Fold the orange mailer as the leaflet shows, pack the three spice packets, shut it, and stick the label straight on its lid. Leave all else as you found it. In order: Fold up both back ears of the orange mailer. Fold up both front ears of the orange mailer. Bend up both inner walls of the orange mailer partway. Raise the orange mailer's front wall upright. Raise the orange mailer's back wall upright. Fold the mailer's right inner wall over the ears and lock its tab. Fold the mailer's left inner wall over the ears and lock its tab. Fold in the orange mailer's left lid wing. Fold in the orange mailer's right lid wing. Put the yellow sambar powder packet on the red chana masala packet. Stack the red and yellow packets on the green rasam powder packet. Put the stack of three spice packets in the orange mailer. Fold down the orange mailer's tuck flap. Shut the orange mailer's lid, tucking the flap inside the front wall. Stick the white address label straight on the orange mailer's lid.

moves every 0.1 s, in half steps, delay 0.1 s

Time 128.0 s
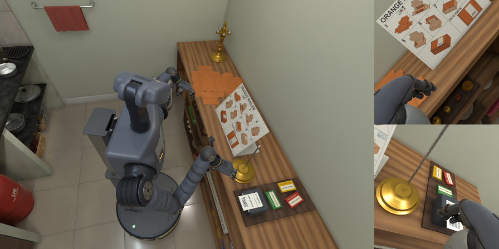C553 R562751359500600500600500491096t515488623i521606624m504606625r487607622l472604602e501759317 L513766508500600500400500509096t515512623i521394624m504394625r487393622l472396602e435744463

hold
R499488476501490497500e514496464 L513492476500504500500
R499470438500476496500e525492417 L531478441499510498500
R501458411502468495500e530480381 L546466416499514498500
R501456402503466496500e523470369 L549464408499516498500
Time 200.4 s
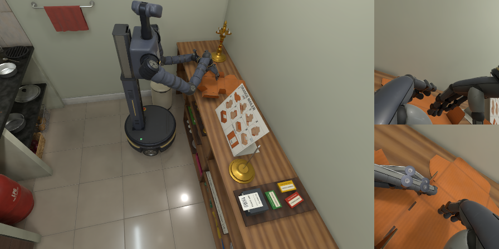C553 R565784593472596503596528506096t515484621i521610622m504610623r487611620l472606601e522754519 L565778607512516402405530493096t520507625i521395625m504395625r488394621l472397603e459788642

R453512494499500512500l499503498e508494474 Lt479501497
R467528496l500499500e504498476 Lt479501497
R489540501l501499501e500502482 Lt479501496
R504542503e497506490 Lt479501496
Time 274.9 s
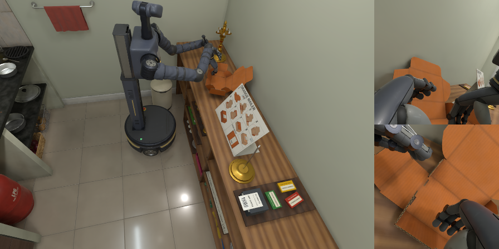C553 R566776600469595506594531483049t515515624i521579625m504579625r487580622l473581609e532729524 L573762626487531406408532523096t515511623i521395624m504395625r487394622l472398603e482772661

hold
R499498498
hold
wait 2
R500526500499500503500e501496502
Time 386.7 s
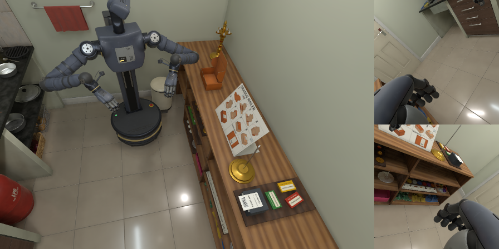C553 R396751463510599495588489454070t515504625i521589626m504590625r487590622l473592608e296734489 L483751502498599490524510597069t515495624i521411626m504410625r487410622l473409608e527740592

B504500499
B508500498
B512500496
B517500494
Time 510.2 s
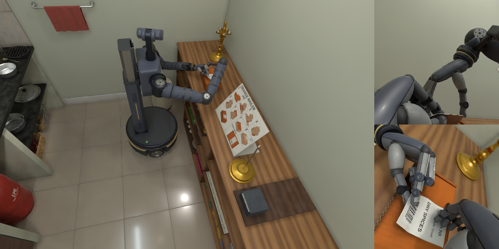C553 R579778580504599485502515599069t515505624i521589626m504589625r488590622l473588609e549756497 L560776588562529427434570472000t516461624i517448626m506456567r490458560l478459554e458815661

Lt500503500i500497500
Lt500504500i500496500
Lt500509500i499490500m500500502r500501502l500500501
Lt499515500i498486500r500500502l500500502
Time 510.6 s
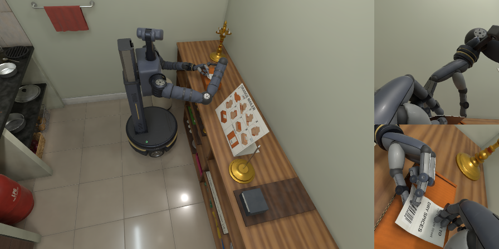C553 R579778580504599485502515599069t515505624i521589626m504589625r488590622l473588609e549756497 L560776588562529427434570472000t516465624i517444625m506456568r490458560l478459554e458815661

Lt499516500i498489500m500499503r500500502l500500503
Ri501505499m499502500 L502500499t500514500m500500502r500500502l500500502
L499498498500500500500t502510500m500500502r500500502l500500502
Lm500500502r500500502
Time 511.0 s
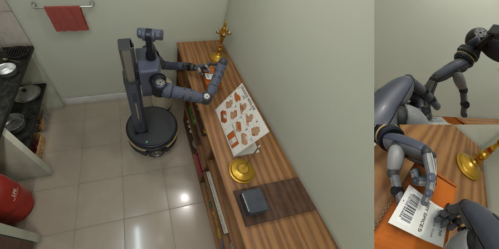C553 R579778580503599484501515599069t515505624i521589625m504589625r488590622l473588609e549756497 L561776589562529427434570472020t512480624i515433625m506456571r490459563l478460557e459815661

Lt504504500m500500502r500500502l501500501
R500512500 Lm500500502
L499500498t505502501l501501501
Lt505501501r500501501
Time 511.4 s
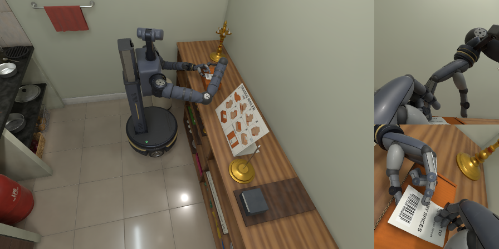C553 R579778580503599484502516599070t515505624i521589625m504589625r488590622l473588609e549756497 L561776588562529427434570472021t513480623i515433626m506456573r490459565l478460558e459815661

Ri500505500m500502501 Lt505500501m500501501
Lt503498501r500501501l500501501
Lt499493500
Rm500501501 Lt498493500
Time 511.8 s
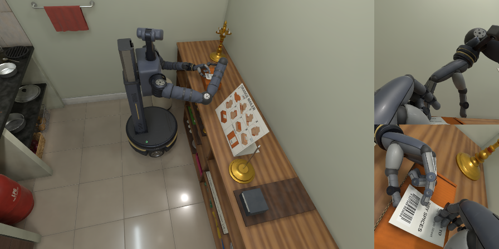C553 R579778580504599484502516599070t515505624i521589625m504590625r488590622l473588609e549756497 L561776588562529427434570472019t517479625i515433626m506457574r490460566l478461559e459815661

L498500501t498495500
L496500500
L494500501
L493500499
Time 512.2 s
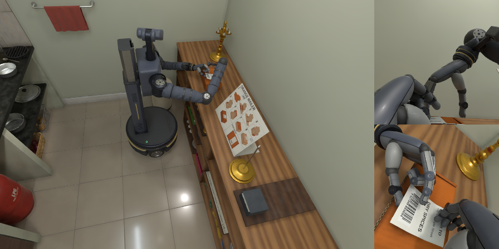C553 R579778580504599484502515599070t515505624i521590625m504590625r488590622l473588609e549756497 L559776588562529427434570472014t516474625i515433626m506457574r490460566l478461560e458815661

Ri499504500 L491498500
L489498501
Rm500502501 L486500502
L486502502
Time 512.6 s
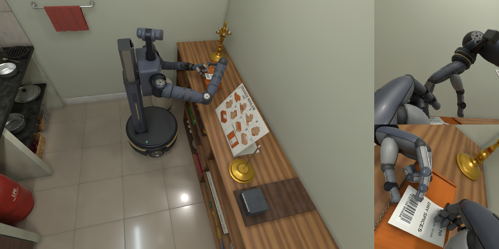C553 R579778580504599485502515599070t515505624i521590626m504589625r488590622l473588609e549756497 L556775588562529427434570472014t516474625i515433626m506457574r490460566l478461560e456816662

L492502502
L498500501
Rm501502501
hold
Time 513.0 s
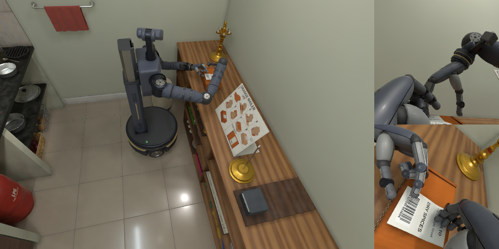C553 R579778580504599485502515599070t515505624i521590626m504589625r488590622l473588609e549756497 L555775588562529427434570472014t516474625i515433626m506457574r490460566l478461560e455816662

L501500502t499502500i500498500
L491490513t499511500i500490500
Ri500503500 L480474527t500519500i500481500
R502504499 L479456544t500519500i500481500
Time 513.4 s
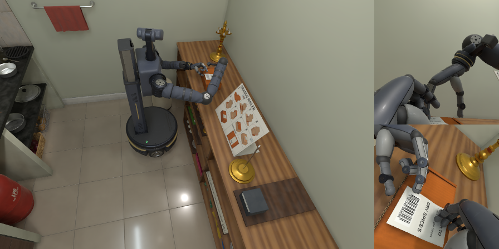C553 R579778580504599484502515599070t515505624i521590626m504589626r488590622l473588609e549756497 L552771592562529427434570472033t515486625i515419626m506457574r490460566l478461560e453814665

R499494498 L487442555e502448568
R487484500 L497434559e511436573
R470476501i500498500 L505426556e513430565
R461486501i500497500m500499499 L512424552e516426557
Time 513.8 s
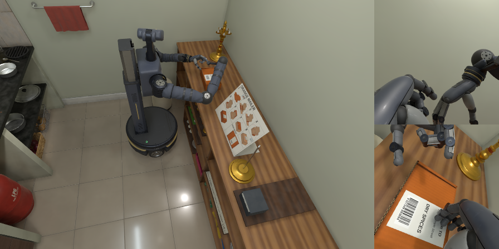C553 R576775580503598483502517598072t515505624i521592626m504591626r488590622l473589609e550755497 L552759603562529427434569472046t515495625i515411626m506457574r490460566l478461560e455801679

R460508499m500498499 L515426550e514424551
R475524499 L516434543e511432541
R491528500 L513446536e506444531
R497522499 L507468523e502468517
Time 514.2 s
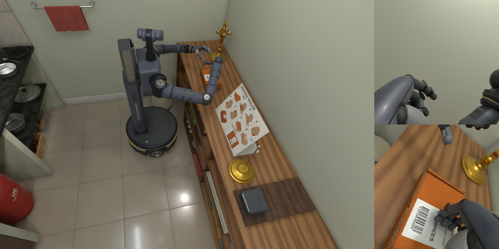C553 R570778580503598483502517599069t515505624i521589626m504589625r488590622l473589609e549757495 L555745612562529427434569472046t515495625i515411626m506457574r490460566l478461560e457786689

L503488510e500488504
R502504499 Le502500499
R499494498
R488484493i501500500m499501500
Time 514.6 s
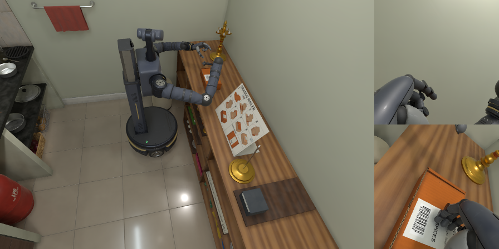C553 R570778580503599483502517599070t515505624i521590626m504589625r488590622l473589609e549757495 L555743614562529427434569472046t515495625i515411626m506457574r490460566l478461560e457785690

R471476485
R459488480
R458508478e492502466
R473524486
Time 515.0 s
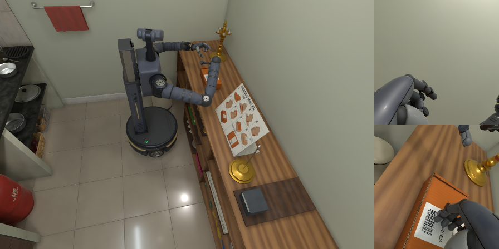C553 R563776576503598483502517598070t515505624i521589626m503590625r488590622l473589609e548757490 L555743614562529427434569472046t515495625i515411626m506457574r490460566l478461560e457784690

R491528495
R498522501 L500500500
Rm501500500
R501502497
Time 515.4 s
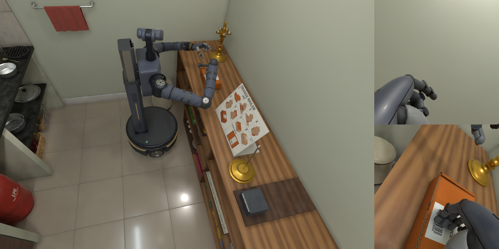C553 R561779576504599484502516599069t515505624i521588625m503589625r488590622l473589609e547758488 L555743614562529427434570472046t515495625i515411626m506457574r490460566l478461560e457784689

R501488497i500502500
R499454489
R494418478
R489412454
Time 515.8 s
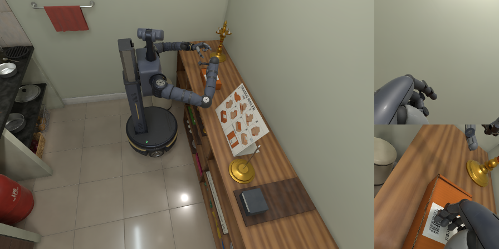C553 R560767572503598483502517599070t515505624i521590625m504589625r488590622l473589609e548753488 L555743614562529427434569472046t515495625i515411626m506457574r490460566l478461560e457784689

R486426429
R483436415
R482438416
R482446426
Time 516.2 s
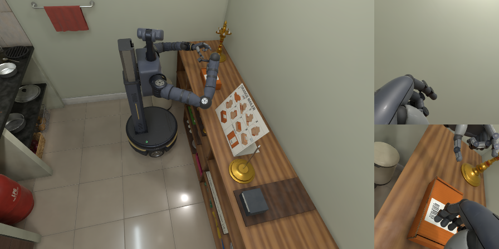C553 R557755556503598483502517599070t515505624i521590625m504589625r488590622l473589609e545747477 L555743613562529427434569472046t515495625i515411626m506457574r490460566l478461560e457784689

R485456441
R492474464
R498490486
hold
